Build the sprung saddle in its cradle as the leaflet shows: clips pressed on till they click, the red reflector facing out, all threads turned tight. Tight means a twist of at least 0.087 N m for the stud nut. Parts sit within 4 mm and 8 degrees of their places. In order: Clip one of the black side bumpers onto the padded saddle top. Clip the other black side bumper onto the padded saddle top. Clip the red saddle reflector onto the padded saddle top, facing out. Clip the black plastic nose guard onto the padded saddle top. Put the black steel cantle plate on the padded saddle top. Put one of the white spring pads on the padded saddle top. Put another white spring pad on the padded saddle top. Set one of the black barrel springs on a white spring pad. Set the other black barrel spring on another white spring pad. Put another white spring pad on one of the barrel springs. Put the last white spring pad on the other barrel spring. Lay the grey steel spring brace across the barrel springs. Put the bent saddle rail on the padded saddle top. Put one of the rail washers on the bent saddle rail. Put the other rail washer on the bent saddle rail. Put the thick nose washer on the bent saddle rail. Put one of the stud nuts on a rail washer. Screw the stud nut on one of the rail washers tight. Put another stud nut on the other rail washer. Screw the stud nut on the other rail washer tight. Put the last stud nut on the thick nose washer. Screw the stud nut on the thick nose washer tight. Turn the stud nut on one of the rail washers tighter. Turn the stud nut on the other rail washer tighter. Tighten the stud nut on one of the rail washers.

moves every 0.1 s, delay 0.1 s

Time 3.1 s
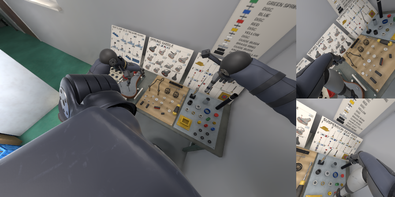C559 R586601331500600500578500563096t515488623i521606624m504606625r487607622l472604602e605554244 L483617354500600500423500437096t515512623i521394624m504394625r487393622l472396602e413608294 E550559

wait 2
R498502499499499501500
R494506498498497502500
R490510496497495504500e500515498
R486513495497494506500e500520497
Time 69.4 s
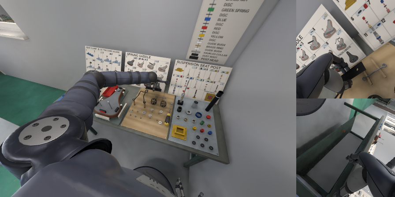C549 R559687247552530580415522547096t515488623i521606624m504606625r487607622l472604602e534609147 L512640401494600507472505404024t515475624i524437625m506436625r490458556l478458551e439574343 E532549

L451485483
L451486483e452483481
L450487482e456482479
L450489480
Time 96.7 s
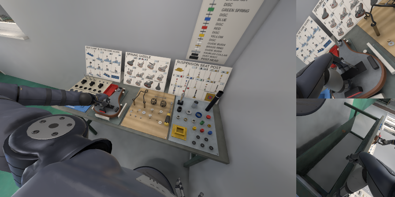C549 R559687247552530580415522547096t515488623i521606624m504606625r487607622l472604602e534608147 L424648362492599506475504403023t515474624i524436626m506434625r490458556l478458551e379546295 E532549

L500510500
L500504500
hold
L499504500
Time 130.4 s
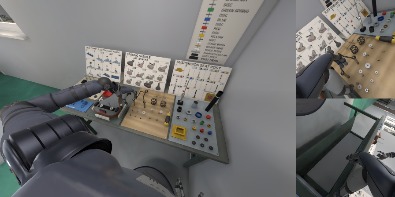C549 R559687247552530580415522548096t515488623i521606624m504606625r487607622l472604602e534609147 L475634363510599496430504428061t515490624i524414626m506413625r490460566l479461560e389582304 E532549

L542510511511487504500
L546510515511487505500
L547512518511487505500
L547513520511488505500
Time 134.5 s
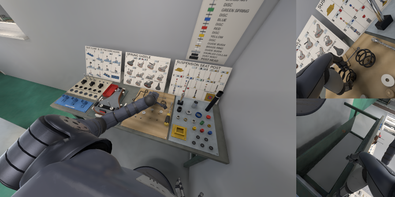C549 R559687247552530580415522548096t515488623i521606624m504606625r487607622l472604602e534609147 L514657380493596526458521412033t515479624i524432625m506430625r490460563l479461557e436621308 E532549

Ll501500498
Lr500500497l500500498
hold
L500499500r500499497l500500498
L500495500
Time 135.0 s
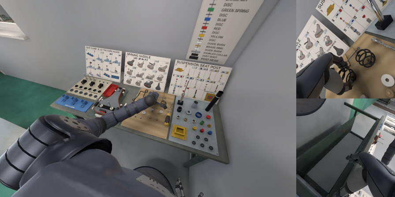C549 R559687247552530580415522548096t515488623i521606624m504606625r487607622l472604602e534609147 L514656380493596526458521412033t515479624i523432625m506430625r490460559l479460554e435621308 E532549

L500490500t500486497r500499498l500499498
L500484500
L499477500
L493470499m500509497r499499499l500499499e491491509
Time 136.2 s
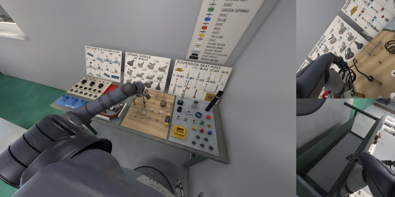C549 R559687247552530580415522547096t515488623i521606624m504606625r487607622l472604602e534609147 L482627376492596527460522411033t514479624i523432625m506430625r490457556l478458551e404603306 E532549

L449487492
L451488493e463469471
L452489493500499501500e475489462
L450491492500498501500e482501454
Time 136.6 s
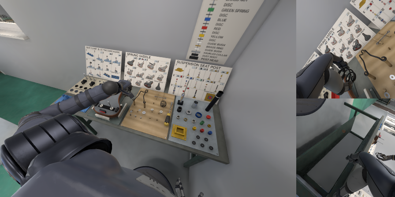C549 R559687247552530580415522547096t515488623i521606624m504606625r487607622l472604602e534609147 L463623373492596527461522410033t514479624i523432625m506430625r490457556l478458551e390591298 E532549

L448492493
L447493493500498501500
L447494493
L447495492500498501500
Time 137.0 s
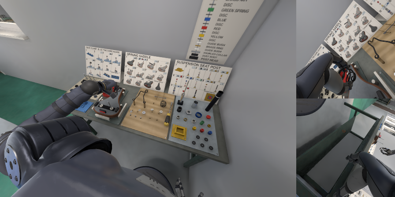C549 R559687247552530580415522547096t515488623i521606624m504606625r487607622l472604602e534609147 L438619369491596527463521410033t514479624i523432625m506430625r490457556l478458551e383592273 E532549

L448495493e499501464
L454497494500499501500e504508471
L461500494500499501500e507511478
L471503495e509514485
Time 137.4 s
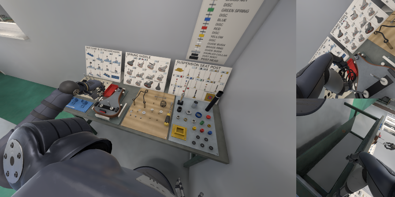C549 R559687247552530580415522548096t515488623i521606624m504606625r487607622l472604602e534609147 L420618367489596527464521409033t514479624i523432625m506430625r490457556l478458551e383593263 E532549

L479504497e507510490
L489503499500499500500
hold
hold
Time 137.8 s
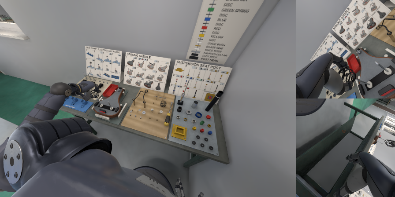C549 R559687247552530580415522547096t515488623i521606624m504606625r487607622l472604602e534609147 L412619366489596526465521409033t514479624i523432625m506430625r490457556l478458551e386597257 E532549

hold
hold
L501501500500499500500
L501502499500498499500
L501504499
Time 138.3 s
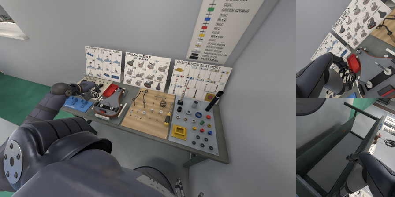C549 R559687247552530580415522548096t515488623i521606624m504606625r487607622l472604602e534609147 L413620366489596526467521408033t514479624i523432625m506430625r490457556l478458551e386597257 E532549

L501505500
L500506500
L500506500
hold
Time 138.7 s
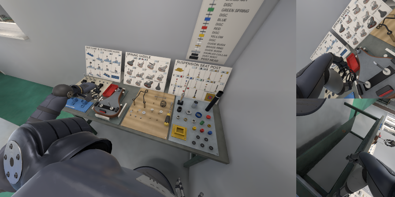C549 R559687247552530580415522548096t515488623i521606624m504606625r487607622l472604602e534609147 L413622366489596526467522408033t514479624i523432625m506430625r490457556l478458551e387598257 E532549

hold
hold
L499505499t502486498i499507499m500510497
L500511499
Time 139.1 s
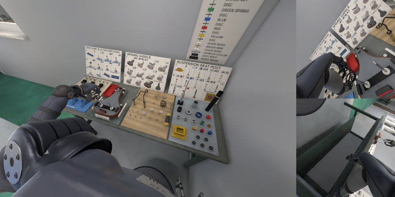C549 R559687247552530580415522548096t515488623i521606624m504606625r487607622l472604602e534609147 L413623365489596526467521408033t514479624i523432625m506430625r490457556l478458551e387598256 E532549

L500514500
L500514501
L500514500
L500514500
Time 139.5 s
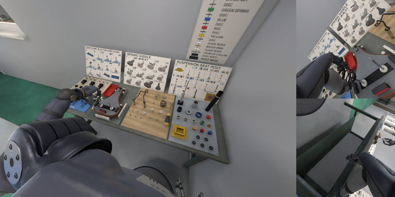C549 R559687247552530580415522548096t515488623i521606624m504606625r487607622l472604602e534609147 L413629365489596526467521408033t515479624i523433625m506430625r490457556l478458551e389600255 E532549

L500514500
L501514500
L500514499
L500515499
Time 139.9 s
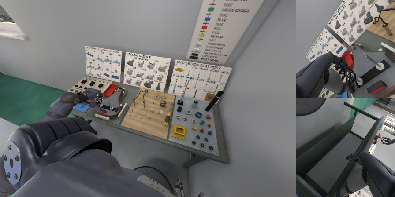C549 R559687247552530580415522548096t515488623i521606624m504606625r487607622l472604602e534609147 L413635366489596526467521408033t515479624i523433625m506430625r490457556l478458551e390602255 E532549

L500514500
L500514500
L500512500
L500509500
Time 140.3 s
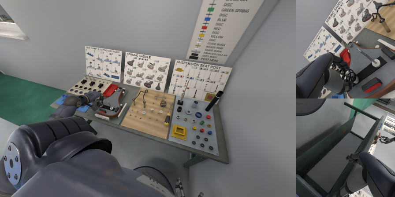C549 R559687247552530580415522547096t515488623i521606624m504606625r487607622l472604602e534609147 L413642365489596526467521408033t515479624i523433625m506430625r490457556l478458551e392604253 E532549

hold
hold
hold
L500501500t500489498i499504499m500507497
Lt500496499i500502499m500503499
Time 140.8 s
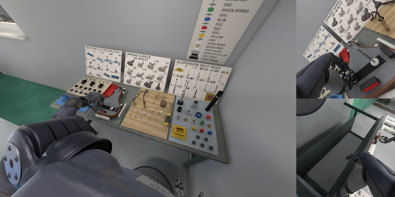C549 R559687247552530580415522547096t515488623i521606624m504606625r487607622l472604602e534609147 L413643366489596526467522408033t514479624i523433625m506430625r490457556l478458551e392604253 E532549

Lt500501500i500499500m500499500
Lt501502500i500498500m500498500
Lt501503500i500496500m500496500
Lt501504500i500496500m500495500
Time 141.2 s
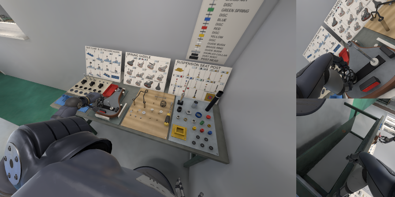C549 R559687247552530580415522548096t515488623i521606624m504606625r487607622l472604602e534609147 L413643365489596526467521408037t514482624i523431625m506428625r490457556l478458551e392604254 E532549

Lt501512500i500484500m500488500r500502504l501502502
Lt500512500i500486500r500501503l501503503
Lt500507500i500490500r500502507l500501504
Lt500501500m501497500r500500504l500501503
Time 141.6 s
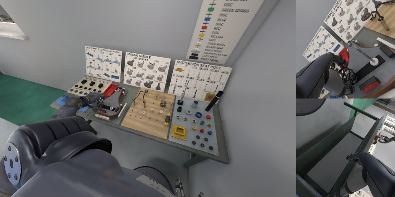C549 R559687247552530580415522548096t515488623i521606624m504606625r487607622l472604602e534609147 L413643365489596526467521408060t515492624i523417625m506417625r490458559l479461553e392604253 E532549

L500498500t500498500r500501503
L500493500r500500502l500500502
L500486500r500500502l501500502
L501477500r500500502
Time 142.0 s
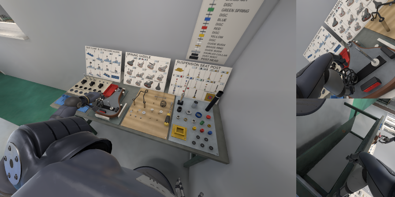C549 R559687247552530580415522548096t515488623i521606624m504606625r487607622l472604602e534609147 L413640365489596526467522408060t515491624i523416625m507415625r490459564l478461557e391603254 E532549

L502469500t500502500i500498500m500498500r500500502l501500502
L507464498l500500502
L515466497r500501501
L531482494r500501501
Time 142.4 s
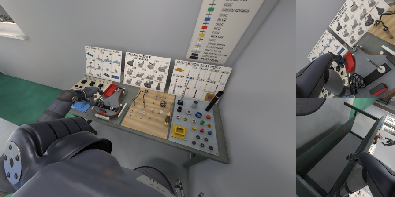C549 R559687247552530580415522548096t515488623i521606624m504606625r487607622l472604602e534609147 L415628365489596526467522408063t515492624i524414625m507414625r490459565l479461559e389601255 E532549

L546500492499501500500
L553510492
L554512494500501500500
L554513496500502500500
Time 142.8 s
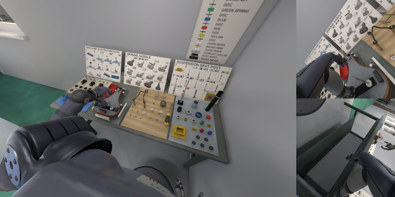C549 R559687247552530580415522548096t515488623i521606624m504606625r487607622l472604602e534609147 L434627362489596526466521408064t515493624i524414625m507414625r490460566l479461559e392605259 E532549

L554513498
L554513501500502499500
L555512503
L554512505
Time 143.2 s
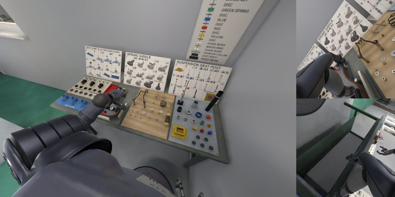C549 R559687247552530580415522548096t515488623i521606624m504606625r487607622l472604602e534609147 L457633361490596526464521409064t515493624i524414625m507414625r490460566l479461559e401614268 E532549

L554512507500502500500
L554512508
L554512509500502499500
L553511510500502499500
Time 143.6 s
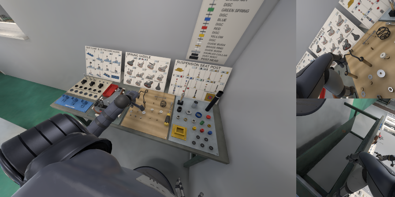C549 R559687247552530580415522548096t515488623i521606624m504606625r487607622l472604602e534609147 L483639365491596526462521410064t515493624i524414625m507414625r490460566l479461559e421626282 E532549

L553510510
L553510511500502500500
L554510511
L554508511500501499500
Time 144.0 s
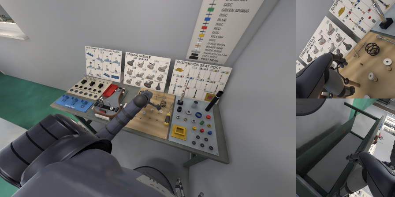C549 R559687247552530580415522548096t515488623i521606624m504606625r487607622l472604602e534609147 L504643369491596526460521411064t515493624i524414625m507414625r490460566l479461559e436630288 E532549

L553507510500501499500
L547505508e535496516
L541503506500501499500e523492521
L531502505e516493518
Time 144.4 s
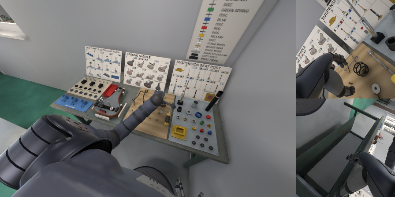C549 R559687247552530580415522548096t515488623i521606624m504606625r487607622l472604602e534609147 L525646373492596526459520411064t515493624i524414625m507414625r490460566l479461559e454630295 E532549

L521501503e510494513
L511500501e504496507
hold
hold
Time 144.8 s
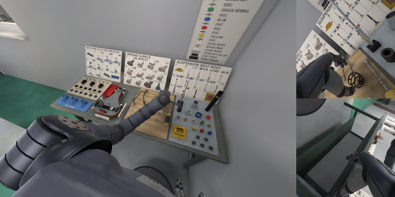C549 R559687247552530580415522547096t515488623i521606624m504606625r487607622l472604602e534609147 L533646374493596526459521411064t515493624i524414625m507414625r490460566l479461559e459627301 E532549

hold
L500507500500501500500
L500514500
L500519499501501500500
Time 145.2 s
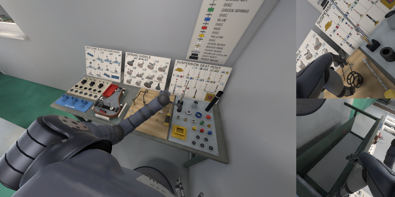C549 R559687247552530580415522548096t515488623i521606624m504606625r487607622l472604602e534609147 L533648374493596526458521411064t515493624i524414625m507414625r490460566l479461559e459627301 E532549

L500520500
L500517500
L500512500
hold
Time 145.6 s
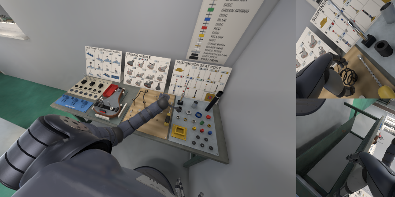C549 R559687247552530580415522548096t515488623i521606624m504606625r487607622l472604602e534609147 L533656374493596527458522412064t515493624i524414625m507414625r490460566l479461559e458628298 E532549

hold
L500500500
Lt500494500i500505500m500505500
hold
Li500505500m500505500
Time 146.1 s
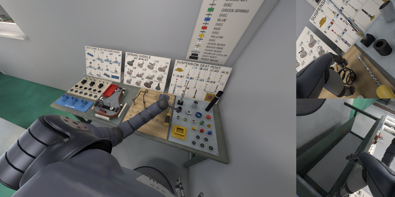C549 R559687247552530580415522548096t515488623i521606624m504606625r487607622l472604602e534609147 L533657374493596527458522412057t515489624i523417625m507417625r490460566l479461559e458629298 E532549

Lt500495500i500505500m500505500
Lt500496500i500505500m500505500
Lt500496500i500505500m500505500
Lt500496500i500505500m500505500
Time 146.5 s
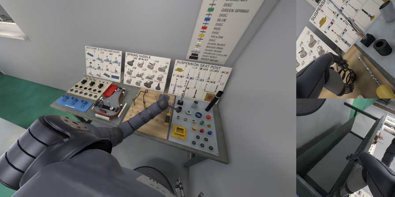C549 R559687247552530580415522548096t515488623i521606624m504606625r487607622l472604602e534609147 L533657374493596527458522412047t515485624i523422625m507422625r490460566l479461559e458629298 E532549

Lt500496500i500505500m500505500
Lt500496500i500505500m500505500
Lt500501500i500505500m500505500
Li500505500m500501500
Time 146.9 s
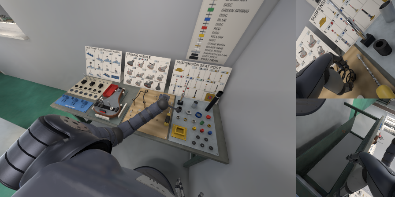C549 R559687247552530580415522548096t515488623i521606624m504606625r487607622l472604602e534609147 L533657374493596527458522412038t515482624i523429625m507428626r490460566l479461559e458629298 E532549

Li500505500
Li500505500
Lt500496500i500501500m500503500
Lt501491499i500502499m500505499r500500498l500500499
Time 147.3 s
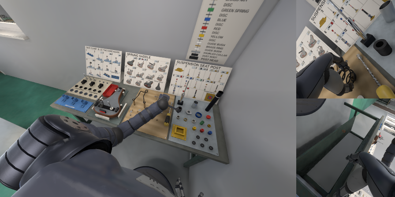C549 R559687247552530580415522548096t515488623i521606624m504606625r487607622l472604602e534609147 L533657374493596527458522412038t515484624i524433626m507429626r490460566l479461559e458629298 E532549

Lr500500497l501500497
Li499504499
Lt500492499m500505498r500500497
Lt500491499i499505499m499506498r500500497l501499498
Ll501500498
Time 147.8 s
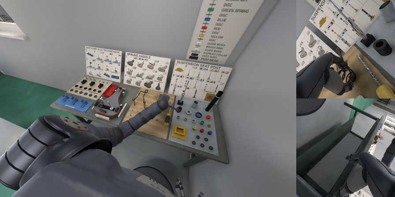C549 R559687247552530580415522548096t515488623i521606624m504606625r487607622l472604602e534609147 L533657374493596527458522412034t515481624i523433625m507430625r490460563l479461556e458629298 E532549

Lt501489499i500506499m500507498r500500497l500500498
L500497500t501489498r500500497l500500498
L500493500
L500487500r500499497l500499498
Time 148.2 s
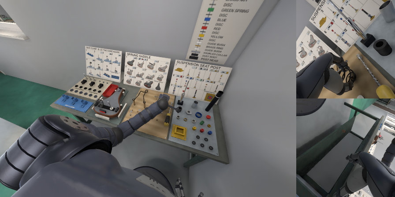C549 R559687247552530580415522548096t515488623i521606624m504606625r487607622l472604602e534609147 L533656374493596527458522412033t515481624i524434625m507431625r490460559l479461554e458629298 E532549

L500481500
L492477499
L477477496r499499499l500499499
L462479494499499500500
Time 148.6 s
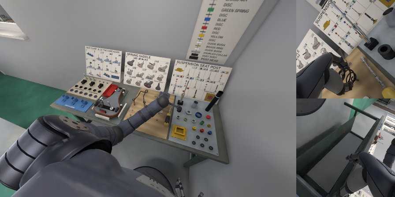C549 R559687247552530580415522548096t515488623i521606624m504606625r487607622l472604602e534609147 L532649374493596527458522412033t515481624i524434625m507431625r490459557l479460552e457628299 E532549

L453480493t501488499m499507498r500499499l500499499
L449481493500499501500t501486498i499506498m499508497r500498499e457496496
L448482493500499501500t501485497i499507498m499509497e455494495
L448482492t502484497e455492493
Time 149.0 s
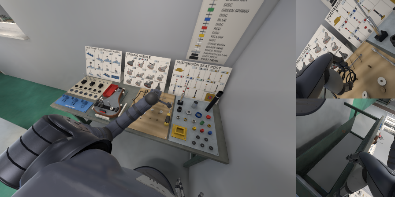C549 R559687247552530580415522547096t515488623i521606624m504606625r487607622l472604602e534609147 L511639371493596527459522411033t515480624i524435625m506431625r490458556l478458551e437627297 E532549

L448483492499499500500e455490490
L447483492499498501500e456486488
L447484492e456484486
L448485492e456482483
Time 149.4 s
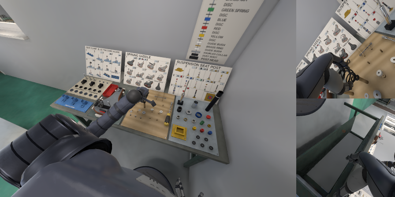C549 R559687247552530580415522547096t515488623i521606624m504606625r487607622l472604602e534609147 L488632367492596526460521411032t515480624i524435625m506431625r490457556l478458551e418622292 E532549

L448485492500499500500e457480479
L448484492500498501500e460478476
L448485492e465478472
L448486493499499501500
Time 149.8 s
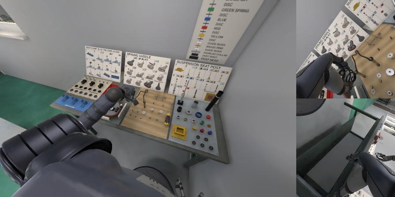C549 R559687247552530580415522547096t515488623i521606624m504606625r487607622l472604602e534609147 L469626364491596526462521410032t515480624i524435625m506431625r490457556l478458551e404615284 E532549

L447487493499498500500
L450488493
L456491493
L464495495500499501500
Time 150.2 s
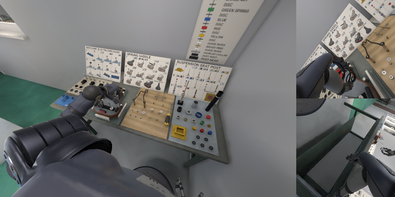C549 R559687247552530580415522547096t515488623i521606624m504606625r487607622l472604602e534609147 L446620361491597525463520409032t515480624i524435625m506431625r490457556l478458551e393607270 E532549

L473499496
L484500498
hold
L499500500
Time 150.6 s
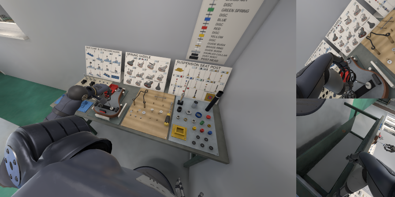C549 R559687247552530580415522548096t515488623i521606624m504606625r487607622l472604602e534609147 L434619359491596525464520409032t515480624i524435625m506431625r490457556l478458551e391604261 E532549

Lt500485497i498507498
hold
L500500500501499501500
L501501499501498501500
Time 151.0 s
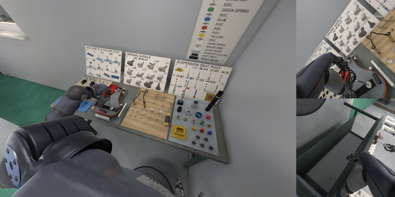C549 R559687247552530580415522548096t515488623i521606624m504606625r487607622l472604602e534609147 L434619359490596525464520409032t514480624i524434625m505431625r490457556l478458551e391605261 E532549

L502503498501498501500
L501504499
L500505500
L500506500
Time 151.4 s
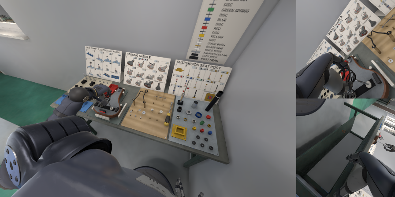C549 R559687247552530580415522548096t515488623i521606624m504606625r487607622l472604602e534609147 L434621359488596526466520408032t514480624i523434625m505431625r490457556l478458551e392606260 E532549

L500505500
L500503500
hold
hold
